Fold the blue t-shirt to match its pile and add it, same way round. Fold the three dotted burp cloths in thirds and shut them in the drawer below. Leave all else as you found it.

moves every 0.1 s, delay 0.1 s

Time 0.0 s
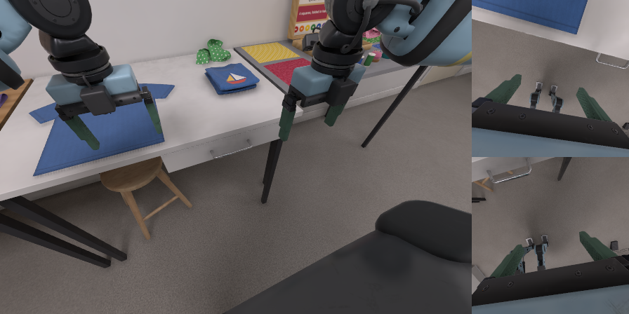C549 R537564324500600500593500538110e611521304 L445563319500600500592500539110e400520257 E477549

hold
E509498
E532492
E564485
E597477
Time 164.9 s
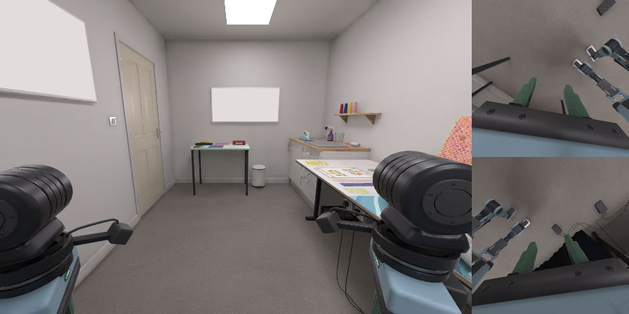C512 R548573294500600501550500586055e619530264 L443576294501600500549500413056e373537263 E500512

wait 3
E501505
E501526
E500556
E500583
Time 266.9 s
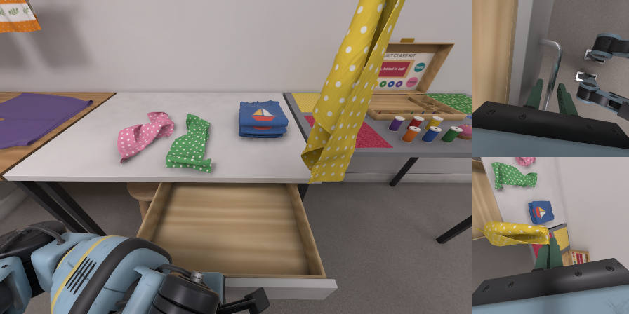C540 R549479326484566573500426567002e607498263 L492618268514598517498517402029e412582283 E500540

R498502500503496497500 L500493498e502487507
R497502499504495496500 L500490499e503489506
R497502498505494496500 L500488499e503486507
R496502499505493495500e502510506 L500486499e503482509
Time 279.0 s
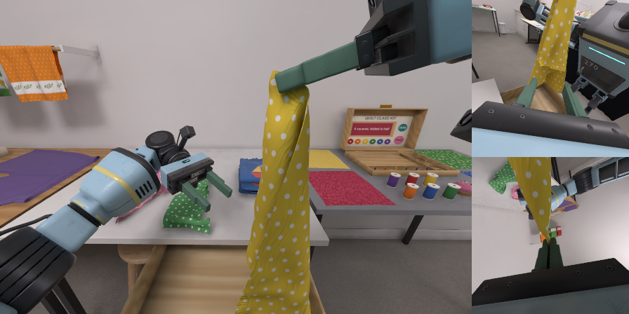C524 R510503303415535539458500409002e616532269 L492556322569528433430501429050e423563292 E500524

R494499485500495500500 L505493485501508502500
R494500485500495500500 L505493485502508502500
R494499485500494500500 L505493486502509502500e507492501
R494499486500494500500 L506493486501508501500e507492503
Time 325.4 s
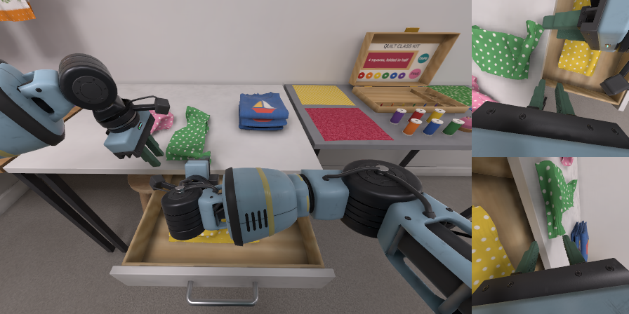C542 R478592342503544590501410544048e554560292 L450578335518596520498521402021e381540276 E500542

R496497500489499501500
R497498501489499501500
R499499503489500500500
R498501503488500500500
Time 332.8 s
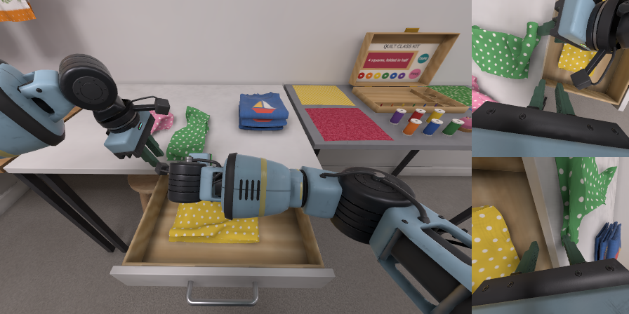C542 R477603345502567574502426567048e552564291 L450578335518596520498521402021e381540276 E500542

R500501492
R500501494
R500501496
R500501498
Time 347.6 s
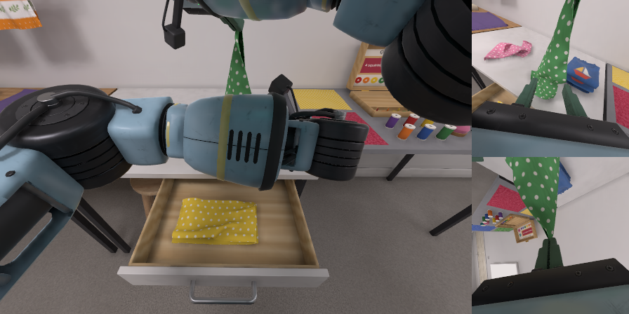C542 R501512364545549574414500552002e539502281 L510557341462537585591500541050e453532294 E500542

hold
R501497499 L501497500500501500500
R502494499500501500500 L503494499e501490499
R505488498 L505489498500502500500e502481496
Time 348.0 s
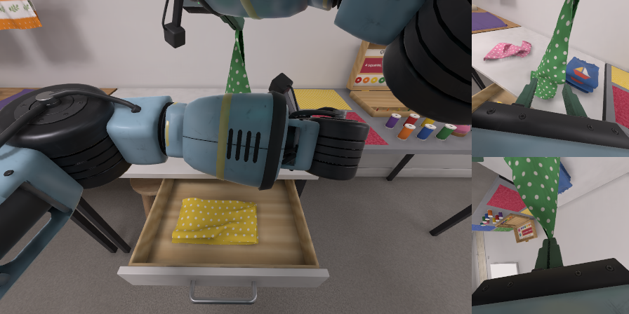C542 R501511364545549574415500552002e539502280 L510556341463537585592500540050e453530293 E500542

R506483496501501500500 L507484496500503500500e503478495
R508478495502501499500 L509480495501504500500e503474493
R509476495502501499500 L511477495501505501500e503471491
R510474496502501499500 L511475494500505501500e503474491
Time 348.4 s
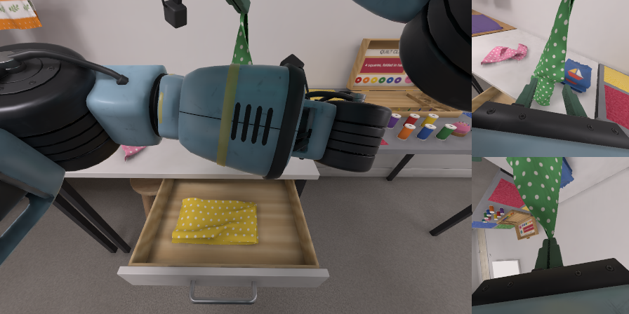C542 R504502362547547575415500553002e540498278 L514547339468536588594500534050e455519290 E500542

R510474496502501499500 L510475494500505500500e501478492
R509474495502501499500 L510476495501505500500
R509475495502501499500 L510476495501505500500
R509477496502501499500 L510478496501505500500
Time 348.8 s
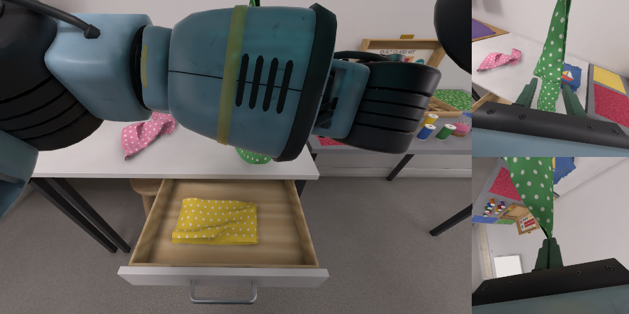C542 R509491360548545575416500554002e540494275 L519536337475535590596500527050e455511287 E500542

R508481497502501499500 L508482496501504500500
R505487497501501499500 L506488497500503500500
R502492498 L504492499
hold
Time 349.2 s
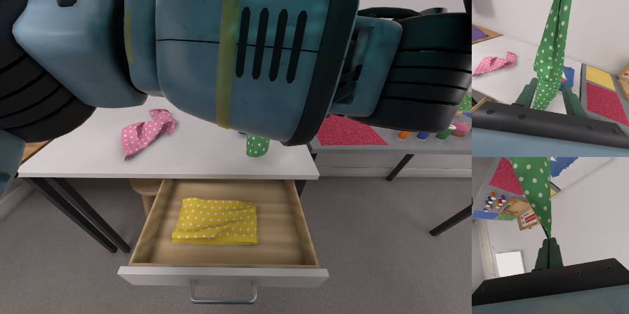C542 R511485359550543575416500555002e540492274 L521531336479535591597500522050e455509286 E500542

hold
R500500500
hold
hold
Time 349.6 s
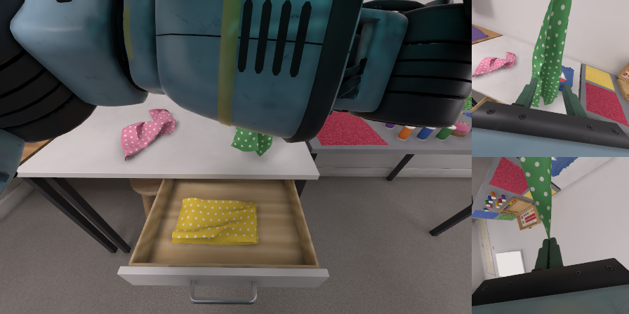C542 R511484359550543575416500555002e540492274 L522530336479535591597500522050e456509286 E500542

hold
hold
hold
hold
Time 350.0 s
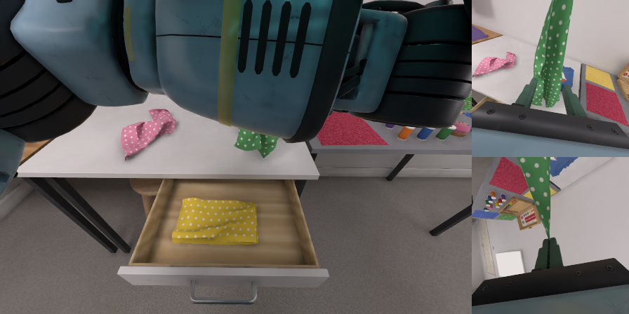C542 R511484359550543575416500555002e540492274 L522530336479535591597500522050e456509286 E500542

hold
hold
hold
hold
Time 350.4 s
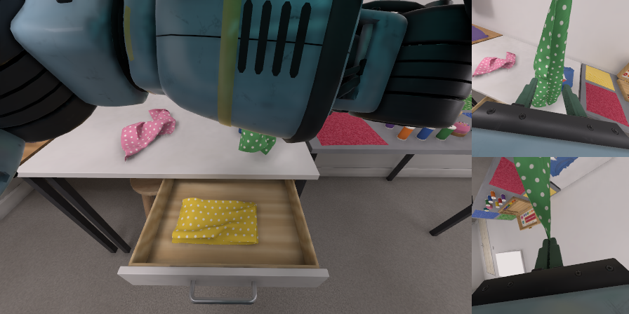C542 R511484359550543575416500555002e540492274 L522530336479535591597500522050e456509286 E500542

hold
hold
hold
hold
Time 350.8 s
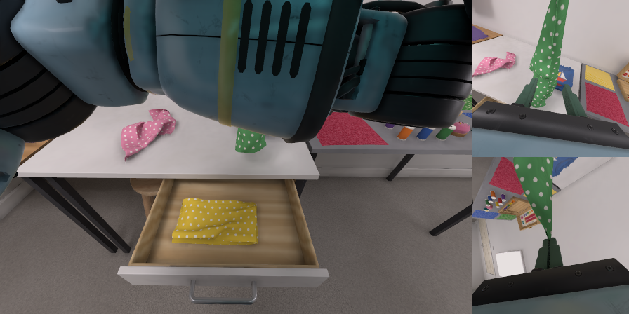C542 R511484359550543575416500555002e540492274 L522530336479535591597500522050e456509286 E500542

hold
hold
hold
hold
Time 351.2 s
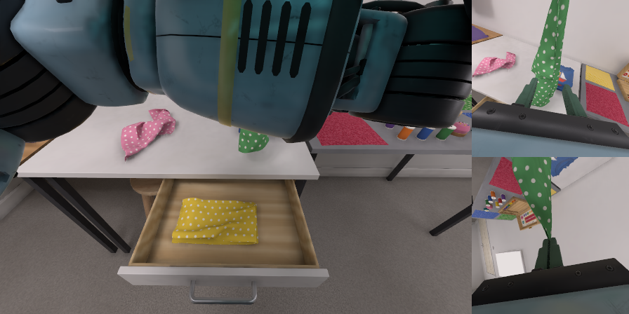C542 R511484359550543575416500555002e540492274 L522530336479535591597500522050e456509286 E500542

hold
hold
hold
hold
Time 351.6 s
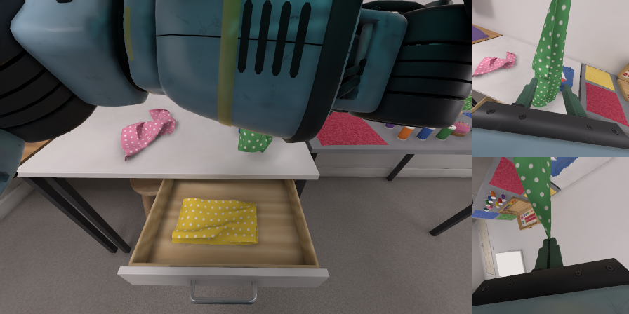C542 R511484359550543575416500555002e540492274 L522530336479535591597500522050e456509286 E500542

hold
hold
hold
hold
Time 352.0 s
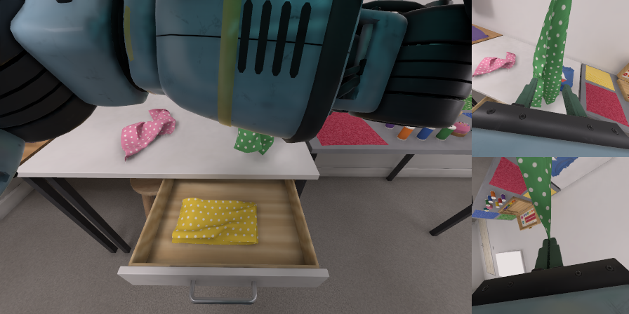C542 R511484359550543575416500555002e540492274 L522530336479535591597500522050e456509286 E500542

hold
hold
hold
hold
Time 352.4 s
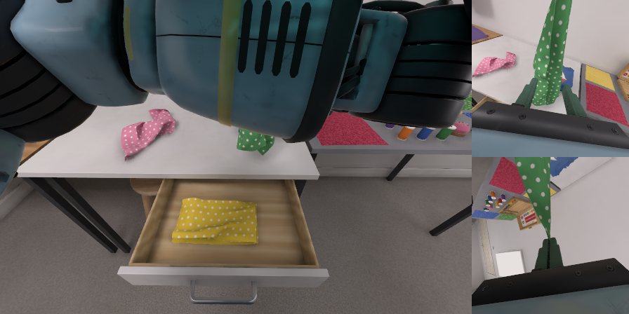C542 R511484359550543575416500555002e540492274 L522530336479535591597500522050e456509286 E500542

hold
hold
hold
hold
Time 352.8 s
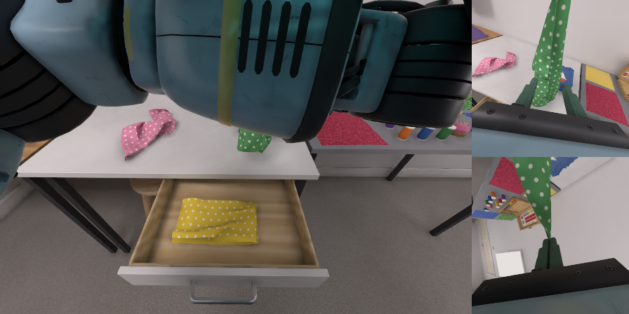C542 R511484359550543575416500555002e540492274 L522530336479535591597500522050e456509286 E500542

hold
hold
hold
hold
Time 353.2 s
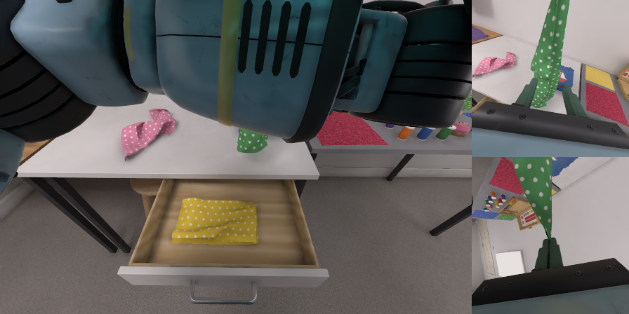C542 R511484359550543575416500555002e540492274 L522530336479535591597500522050e456509286 E500542

hold
hold
hold
hold
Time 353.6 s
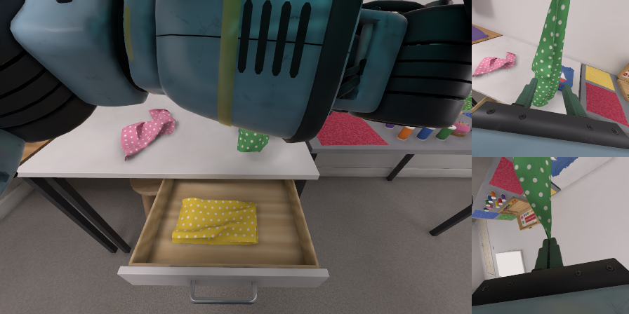C542 R511484359550543575416500555002e540492274 L522530336479535591597500522050e456509286 E500542

hold
hold
hold
hold
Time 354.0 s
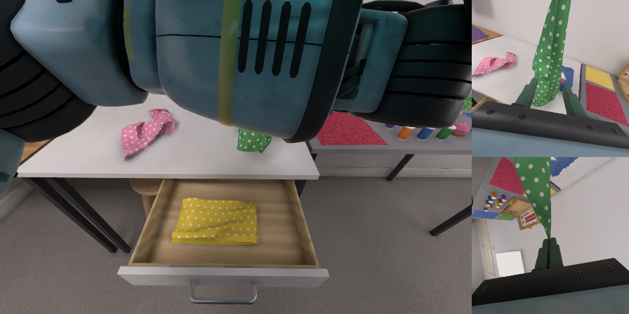C542 R511484359550543575416500555002e540492274 L522530336479535591597500522050e456509286 E500542

hold
hold
hold
hold
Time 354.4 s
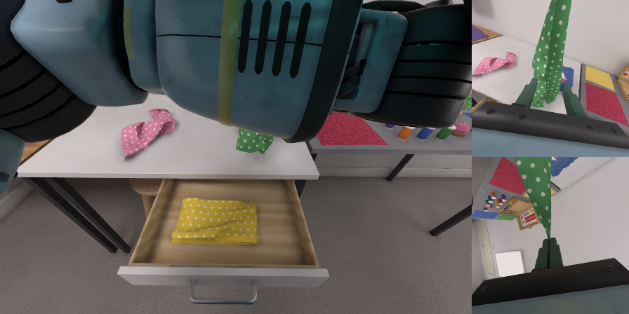C542 R511484359550543575416500555002e540492274 L522530336479535591597500522050e456509286 E500542

hold
hold
hold
hold
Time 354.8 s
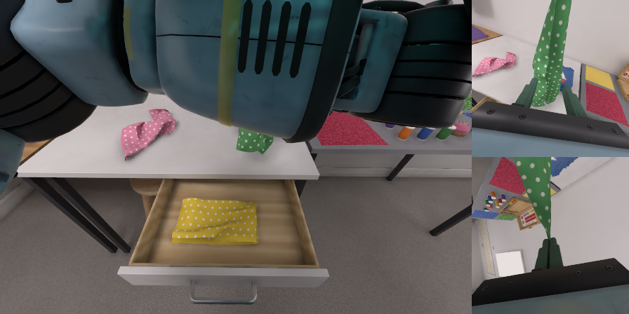C542 R511484359550543575416500555002e540492274 L522530336479535591597500522050e456509286 E500542

hold
hold
hold
hold
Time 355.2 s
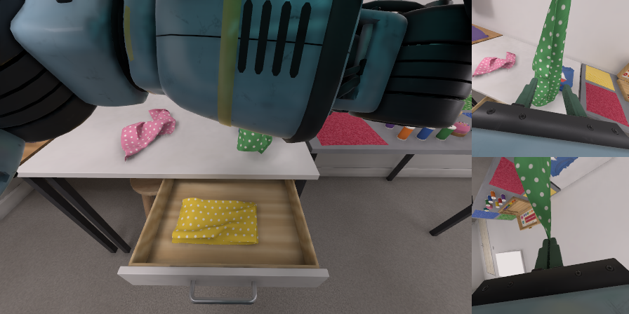C542 R511484359550543575416500555002e540492274 L522530336479535591597500522050e456509286 E500542

hold
hold
hold
hold
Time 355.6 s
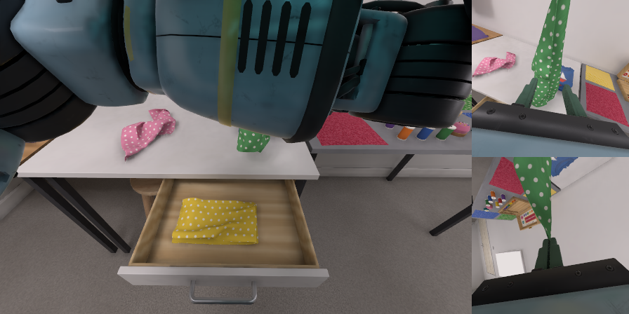C542 R511484359550543575416500555002e540492274 L522530336479535591597500522050e456509286 E500542

hold
hold
hold
hold
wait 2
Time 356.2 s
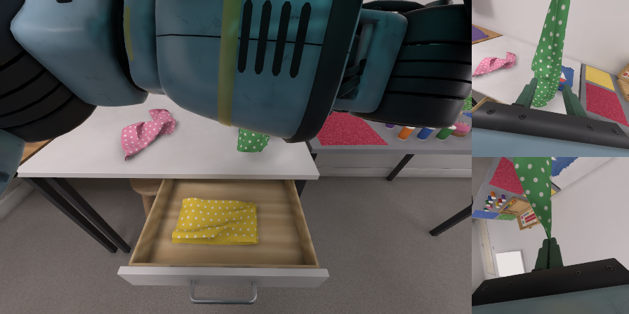C542 R511484359550543575416500555002e540492274 L522530336479535591597500522050e456509286 E500542

hold
hold
hold
hold
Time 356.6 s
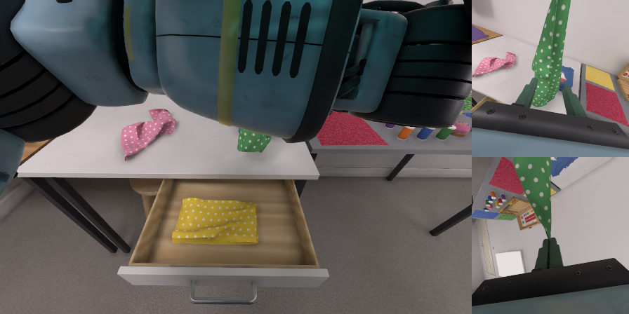C542 R511484359550543575416500555002e540492274 L522530336479535591597500522050e456509286 E500542

hold
hold
hold
hold
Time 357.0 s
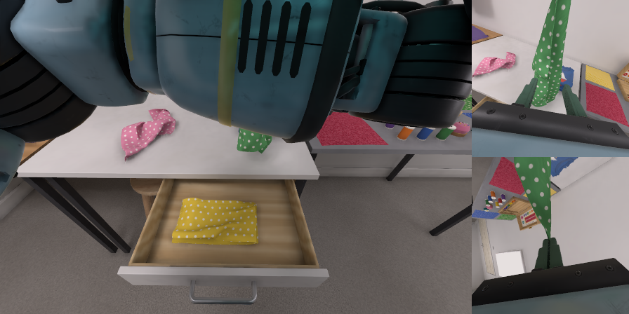C542 R511484359550543575416500555002e540492274 L522530336479535591597500522050e456509286 E500542

hold
hold
hold
hold
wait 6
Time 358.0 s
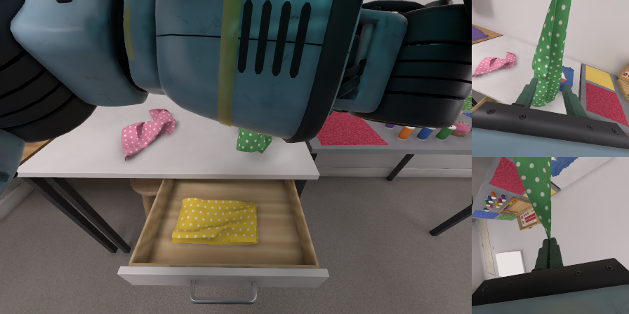C542 R511484359550543575416500555002e540492274 L522530336479535591597500522050e456509286 E500542

hold
hold
hold
hold
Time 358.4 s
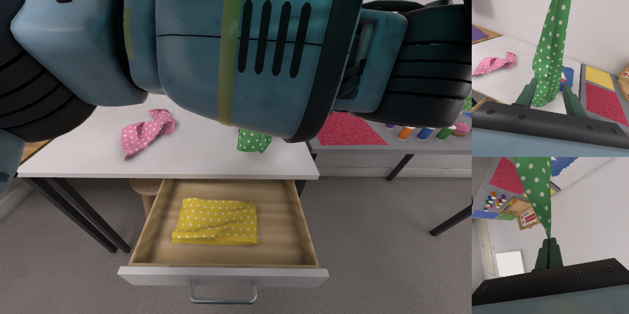C542 R511484359550543575416500555002e540492274 L522530336479535591597500522050e456509286 E500542

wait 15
R504501501 L500501499
R508502502 L500502499500501501500
R515504504 L500505499
R520507506 L499508498500502500500
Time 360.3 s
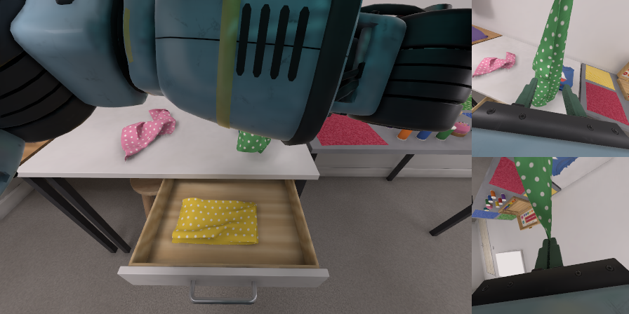C542 R514485359550543576416500555002e544491275 L522531335480535592598501522050e455509286 E500542

R524509508 L497510497e493501502
R525511509 L495512497501502500500e492501502
R522512507501500500500 L494513497501503500500
R516512506 L494514498500503500500
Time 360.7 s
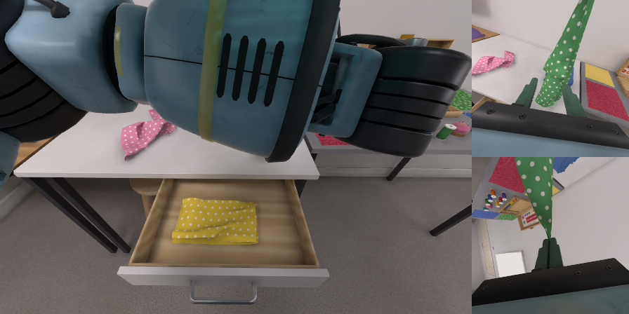C542 R525490363549542576416500555002e556492277 L520536334483533593598500518050e452510288 E500542

R508513504500499500500e514501502 L492513498499503500500
R500514502500497500500 L491514498500503500500
R491514501500495500500 L488514499500503500500
R484515501499494500500 L486515499500503500500
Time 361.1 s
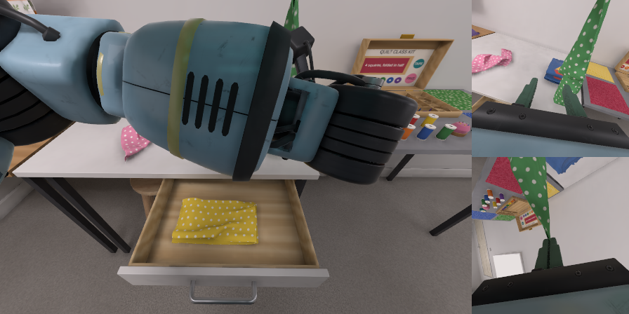C542 R525496364546542578414500551002e561494279 L516543333488534593599500513050e446513290 E500542

R478515501499493500500 L483515500500503500500
R474516501499492500500 L481515500499503500500e478504503
R471517501500493500500 L479514500499503500500e476503502
R470516501500493501500 L478514499500503500500e476503501
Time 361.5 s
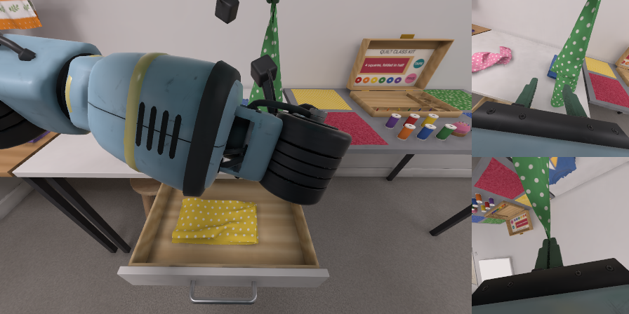C542 R516502365538543582409500542002e560496280 L509548333492534594600500509050e439514291 E500542

R471515501499492500500 L478515499500503500500
R474514501499492500500 L479513500500503500500
R474513501500492500500 L479513500500503500500
R475514501500491500500 L478513500500504500500
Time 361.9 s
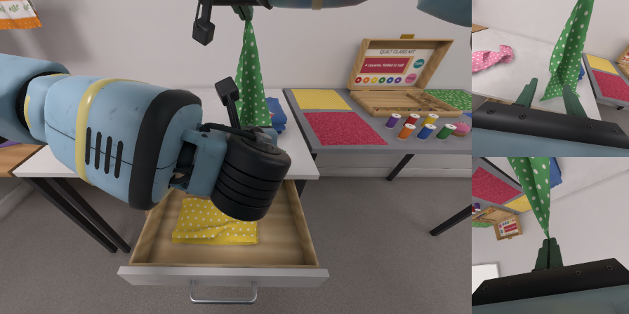C542 R502509365527544586405500530002e555500282 L498555333497534594600500503050e425517292 E500542

R475513500499490500500 L477513501500504500500e471503496
R475512499499490500500 L477512500499504500500
R475512498500491501500 L477511500500504500500
R476510499500491501500e495503501 L476510500500504500500
